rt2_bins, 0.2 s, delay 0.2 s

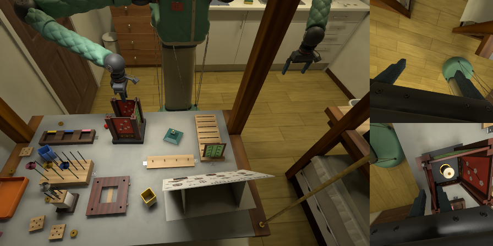R 544 -360 219, 0 0 -100, 99 -10 0, 26. L 479 598 284, 0 0 -100, 0 -100 0, 110. Base. Camera 1317 -161 937, -62 10 -78, 12 99 3

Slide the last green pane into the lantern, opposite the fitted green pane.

0 146 155 139 128 128 130 195 128 128 128 128 128 128 0 128 128 128
